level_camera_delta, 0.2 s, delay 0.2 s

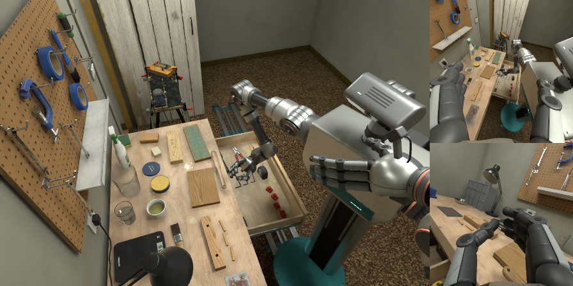R 58 1012 789, -57 -26 -78, -66 -43 62, 6, tips 0 -13 145, 23 11 147, 0 11 147, -23 12 147. L 259 439 387, -39 43 81, 89 -3 45, 126, tips 0 76 145, 23 -74 147, 0 -74 147, -23 -74 147. Base. Camera 1318, -3 71 71, 100 4 0

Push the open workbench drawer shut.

R612536553479495446499t500501499i500500500m500500500r500501500 L500500500 B500500500
